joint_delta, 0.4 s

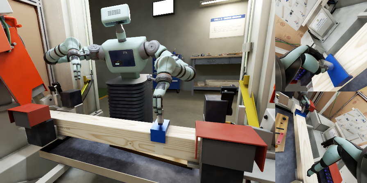R joints 82 67 -44 129 92 -90 70, 527 -111 798, -1 0 -100, 82 58 -1, 81, tips 13 -10 103, 18 89 104, 3 90 105. L joints 44 55 -10 100 67 -86 47, 638 339 670, 1 5 -100, -100 8 -1, 19, tips 13 -23 104, 18 -54 105, 4 -55 105. Torso joints 63. Base. Camera 1166 414 870, -93 -29 -21, -28 96 -4

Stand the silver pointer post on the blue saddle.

Rt500500500i500500500 L499499499500497502499485t501485495i499508498m500506498
